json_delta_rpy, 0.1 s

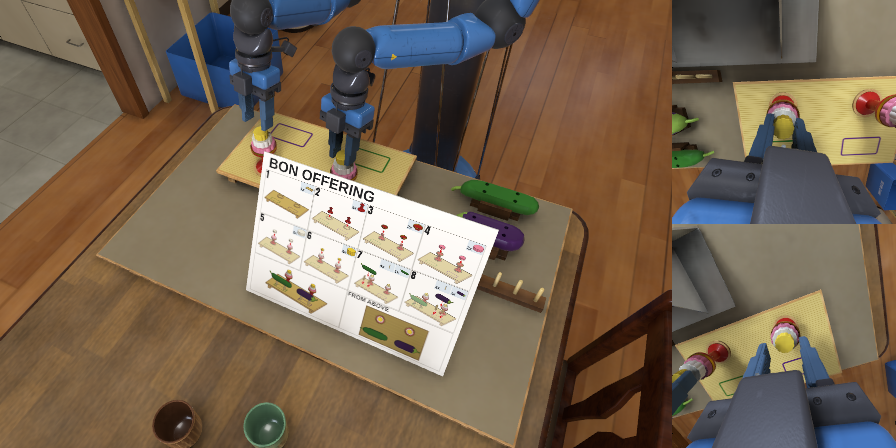R 468 -269 921, 17 -3 -98, -16 -99 0, 43. L 467 -68 896, 17 -3 -98, -22 -98 0, 28. Base. Camera 1095 247 1595, -53 -29 -80, -44 90 -3

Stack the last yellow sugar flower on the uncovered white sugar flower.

{"left": {"position": {"x": -0.4, "y": -0.1, "z": -3.2}, "grip": 0.26}}
